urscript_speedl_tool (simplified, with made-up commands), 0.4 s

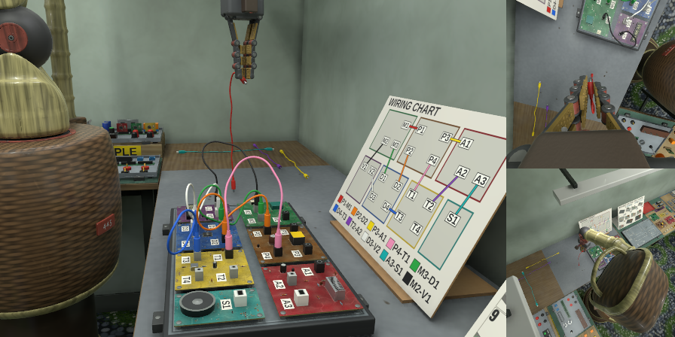R -23 31 1015, 2 100 -2, -88 1 -47, 10. Base. Camera 1160, 0 26 97, 100 -1 0

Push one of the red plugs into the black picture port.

speedl(in_tool([0.137, 0.012, 0.098, -0.07, -0.06, 0.00]), a=5)
rq_move(241)
set_base([0.000, 0.000, 0.000])
